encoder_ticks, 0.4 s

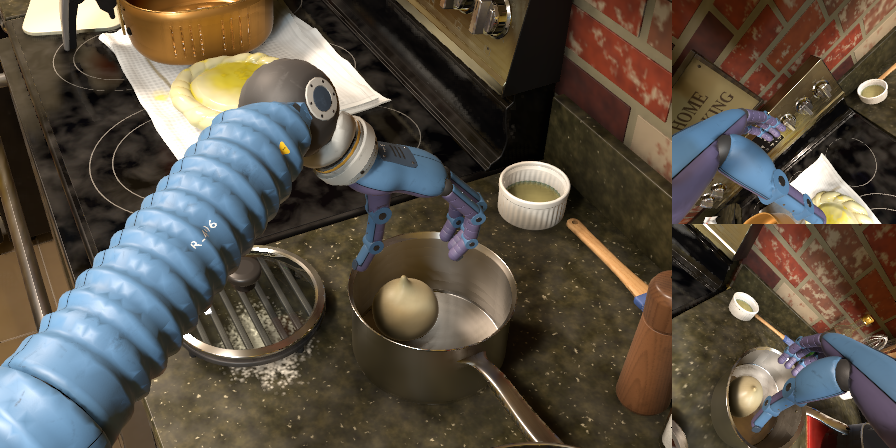R joints 128 63 -106 103 72 -69 53, 797 -426 1050, 9 -1 -100, 98 -17 9, 82, tips 14 -8 142, 23 88 141, 6 91 142, -11 85 137. L joints 114 14 -68 69 65 -97 49, 876 -16 1242, 0 0 -100, -100 0 0, 116, tips 15 27 139, 23 -111 142, 6 -111 142, -10 -112 137. Torso joints 235. Camera 453 -1045 1688, 30 70 -65, 91 -41 -2
3505,2760,839,3219,2871,1257,2653,82,14,-8,142,23,88,141,6,91,142,-11,85,137,3349,2211,1277,2839,2784,940,2611,116,15,27,139,23,-111,142,6,-111,142,-10,-112,137,235

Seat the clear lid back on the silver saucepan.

3541,2785,867,3336,2894,1197,2692,67,15,2,143,23,82,142,6,83,142,-11,82,137,3349,2210,1276,2838,2784,941,2611,116,15,27,139,23,-111,142,6,-111,142,-10,-112,137,235
